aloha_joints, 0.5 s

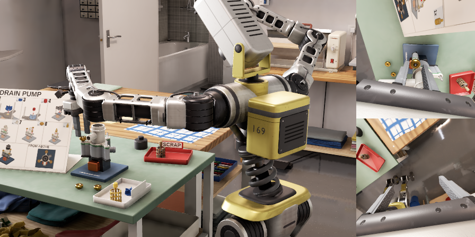R joints 145 62 -112 95 -63 115 -146, 370 -350 360, 0 0 -100, 0 -100 0, 110. L joints 89 36 -78 61 -93 101 34, 560 278 153, -4 -3 -100, 16 -99 3, 31. Torso joints 443. Base. Camera -962 1222 704, 71 -65 -27, -68 -74 0
[1.553, 0.636, -1.366, 1.070, -1.631, 1.755, 0.593, 0.28, 2.524, 1.088, -1.954, 1.652, -1.096, 2.006, -2.555, 1.00, 0.443, 0.000, 0.000, 0.000]

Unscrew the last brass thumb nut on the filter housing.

[1.558, 0.639, -1.376, 1.072, -1.628, 1.745, -0.545, 0.28, 2.524, 1.088, -1.954, 1.652, -1.096, 2.006, -2.555, 1.00, 0.443, 0.000, 0.000, 0.000]
